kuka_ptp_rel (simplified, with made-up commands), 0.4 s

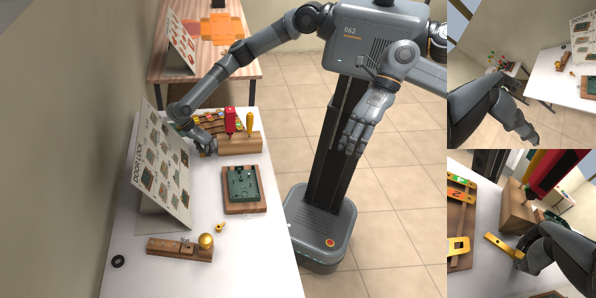R joints 11 55 -16 61 96 -86 -117, 403 -493 22, 1 0 -100, -12 99 0, 18, tips 17 29 123, 25 64 125, 6 64 124, -13 40 67. L joints 60 56 -46 133 54 -93 69, 514 65 424, 0 0 -100, -99 16 0, 96, tips 17 13 122, 29 -106 123, 6 -107 125, -18 -107 121. Torso joints 849. Base. Camera 1261 83 1005, -63 -36 -69, -48 87 -1

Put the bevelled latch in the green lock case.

R: PTP_REL {A1 0.06, A2 -0.02, A3 -0.02, A4 -0.09, A5 0.00, A6 -0.02, A7 -0.04}
R: GRIP(0.4)
R: SET_thumb({thumb_x 0.4, thumb_y 5.1, thumb_z -1.7})
R: SET_index({index_x -0.5, index_y -2.7, index_z -1.2})
R: SET_middle({middle_x 0.0, middle_y -2.1, middle_z -1.1})
R: SET_ring({ring_x 0.0, ring_y 0.0, ring_z -1.3})
